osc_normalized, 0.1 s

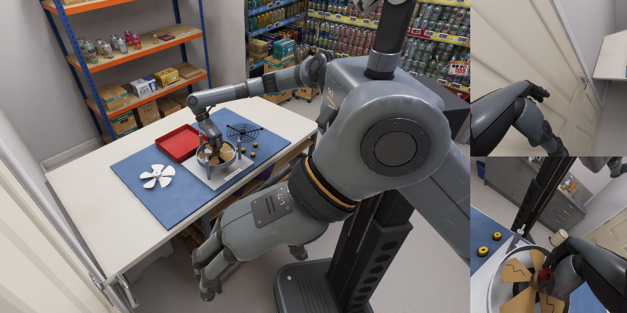R 460 -444 131, 0 0 -100, -49 87 0, 22, tips 17 24 123, 25 61 125, 6 63 125, -14 42 56. L 429 416 615, 0 0 -100, -100 0 0, 96, tips 17 13 122, 29 -106 123, 6 -107 125, -18 -107 121. Base. Camera 459 602 946, -6 -76 -65, -99 12 -5

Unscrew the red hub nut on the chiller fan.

[0.000, 0.000, 0.000, 0.003, -0.005, 0.118, 0.85, -0.003, -0.034, 0.012, 0.003, 0.018, 0.007, 0.000, 0.020, 0.005, 0.000, 0.000, 0.000, 0.000, 0.000, 0.000, 0.000, 0.000, 0.000, -1.00, 0.000, 0.000, 0.000, 0.000, 0.000, 0.000, 0.000, 0.000, 0.000, 0.000, 0.000, 0.000, 0.000, 0.000, 0.000]
